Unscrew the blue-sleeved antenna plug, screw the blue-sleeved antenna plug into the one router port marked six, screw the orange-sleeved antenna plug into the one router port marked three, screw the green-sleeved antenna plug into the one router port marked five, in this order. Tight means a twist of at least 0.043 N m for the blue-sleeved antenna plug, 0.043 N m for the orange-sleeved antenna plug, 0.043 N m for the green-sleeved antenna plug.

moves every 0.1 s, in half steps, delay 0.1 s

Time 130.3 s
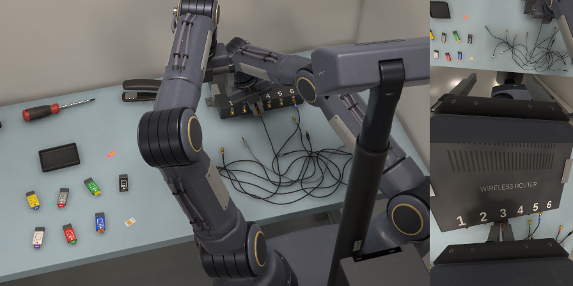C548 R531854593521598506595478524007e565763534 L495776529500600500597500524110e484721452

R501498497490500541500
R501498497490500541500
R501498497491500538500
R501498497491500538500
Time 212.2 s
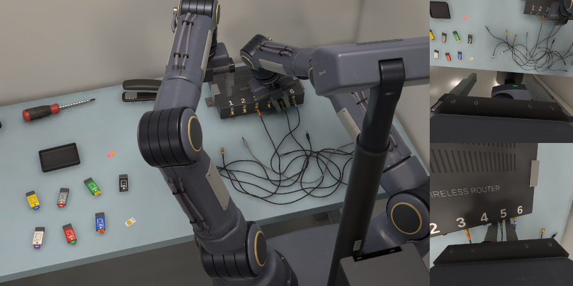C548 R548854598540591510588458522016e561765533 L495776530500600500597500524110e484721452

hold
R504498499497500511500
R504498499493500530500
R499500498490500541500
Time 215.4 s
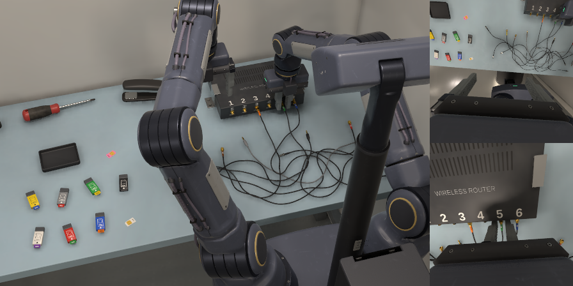C548 R548854597506600502597494524016e578757538 L495776530500600500597500524110e484721452

R502500499511500461500
R503498497511500461500
R503498497511500461500
R503498497509500463484
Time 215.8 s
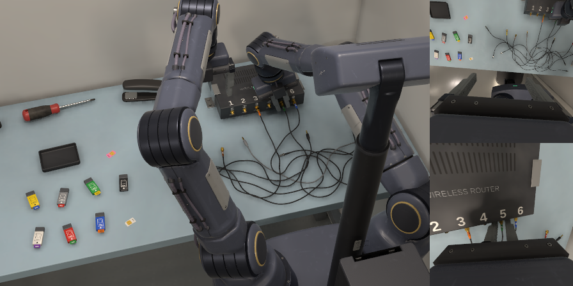C548 R548854597534594509591465523016e564762534 L495776530500600500597500524110e484721452

R502498499506500473500
R502498499
R502500499497500511500
R501500497493500532500
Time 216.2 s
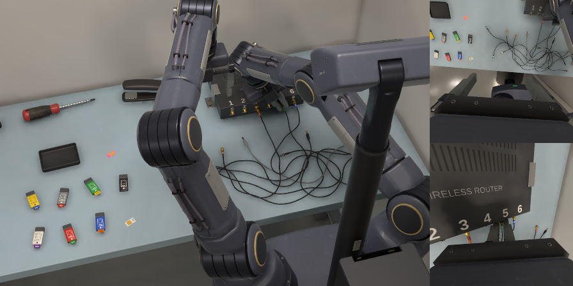C548 R548854598547587512585451521007e560766533 L495776530500600500597500524110e484720452

R501500497490500541500
R501500497490500541500
R501500497489500539500
R501500497489500539500
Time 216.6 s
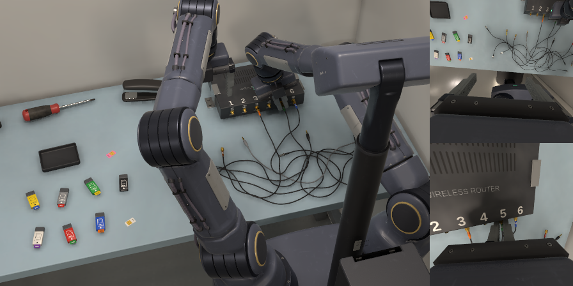C548 R548854597521598506595478524007e574758536 L495776530500600500597500524110e484721452

R501500497489500539500
R501500497491500538500
R501500497491500538500
R501500497489500539500
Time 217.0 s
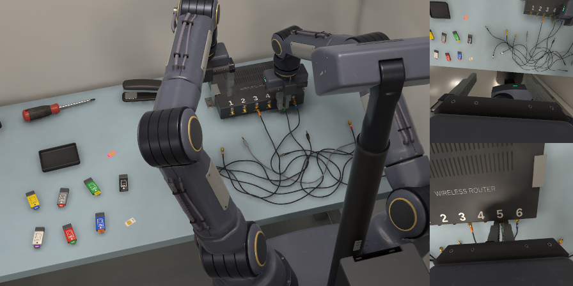C548 R548854597492600499597508524007e589755541 L495776530500600500597500524110e484721452

R501500497489500539500
R501500497491500538500
R501500497491500538500
R501498497490500535500
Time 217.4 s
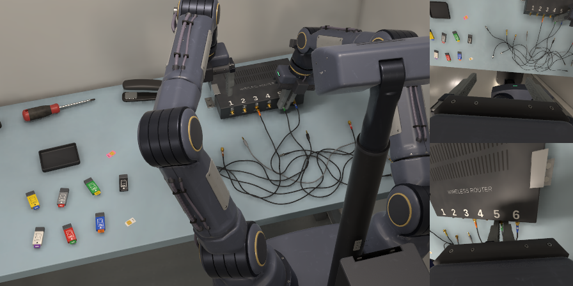C548 R547854597464593492590537523007e604759545 L495776530500600500597500524110e484721452

R501498497495500523500
hold
R501500497500500500500
hold
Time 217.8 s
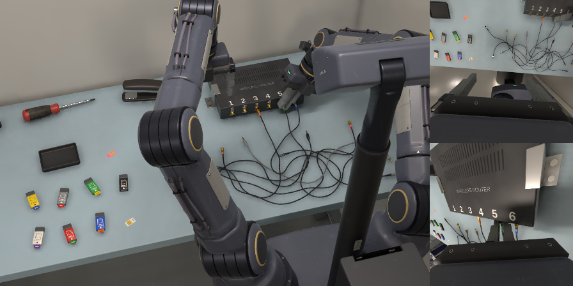C548 R547854597452587489584550521007e609761547 L495776530500600500597500524110e484721452

R501500497500500500510
R501500497499500498509
R501500497500500494500
R501500497503500484500
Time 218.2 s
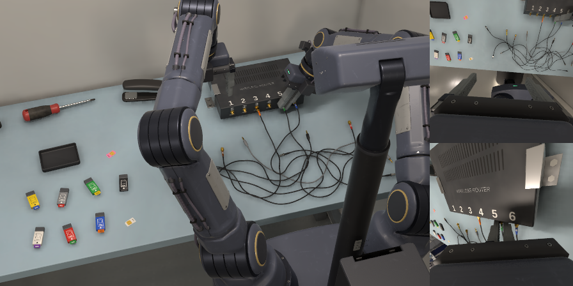C548 R547854597452587488585549521008e609761546 L495776530500600500597500524110e484721452

R501498497508500472500
R501498497509500463500
R501498497511500461500
R502500499511500461500
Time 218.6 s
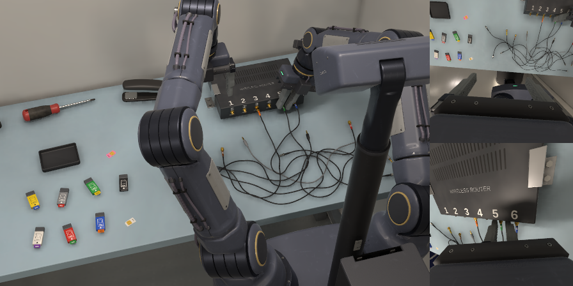C548 R548854597471595493593530523016e597756543 L495776530500600500597500524110e484721452

R502498499510500459500
R502498499510500459500
R502498499510500459500
R502498499510500459500
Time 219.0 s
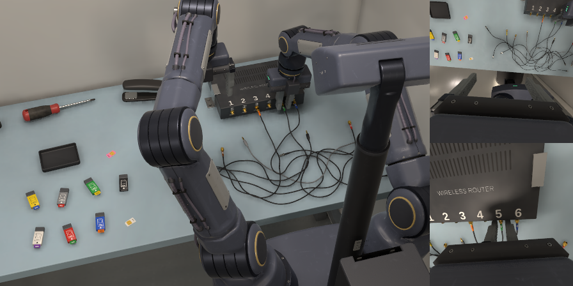C548 R548854597499600500597501524016e582756539 L495776530500600500597500524110e484721452

R501500497510500459500
R503500497511500461500
R504498499511500461500
R504498499511500461500
